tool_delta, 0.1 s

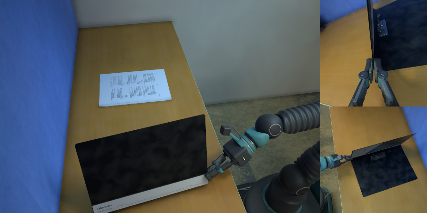R 147 742 451, -78 47 -43, -28 35 89, 2. Camera 1540, 0 71 71, 100 0 0

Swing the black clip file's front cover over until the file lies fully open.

R498493501489499481498
